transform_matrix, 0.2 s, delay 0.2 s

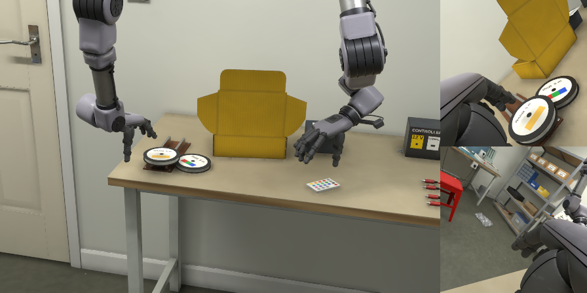R 18 -242 103, -21 23 -95, -62 72 31, 96, tips 15 -12 123, 26 105 124, 5 106 125, -16 106 122, -40 102 103. L -17 274 101, 29 -10 -95, -90 32 -31, 96, tips 15 12 123, 26 -105 124, 5 -106 125, -16 -106 122, -40 -102 103. Base. Camera -1488 -275 777, 90 19 -40, 22 -98 3
right matrix: -0.754 -0.623 -0.206 0.018 -0.657 0.717 0.234 -0.242 0.002 0.312 -0.950 0.103; gripper: 0.096; thumb: 0.015 -0.012 0.123; index: 0.026 0.105 0.124; middle: 0.005 0.106 0.125; ring: -0.016 0.106 0.122; little: -0.040 0.102 0.103
left matrix: -0.338 -0.895 0.290 -0.017 -0.941 0.322 -0.103 0.274 -0.001 -0.308 -0.951 0.101; gripper: 0.096; thumb: 0.015 0.012 0.123; index: 0.026 -0.105 0.124; middle: 0.005 -0.106 0.125; ring: -0.016 -0.106 0.122; little: -0.040 -0.102 0.103
base: 0.000 0.000 0.000

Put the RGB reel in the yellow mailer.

right matrix: -0.754 -0.623 -0.207 0.016 -0.657 0.717 0.235 -0.241 0.002 0.314 -0.950 0.103
left matrix: -0.338 -0.896 0.289 -0.018 -0.941 0.322 -0.102 0.275 -0.002 -0.306 -0.952 0.101
base: 0.056 -0.051 -0.001
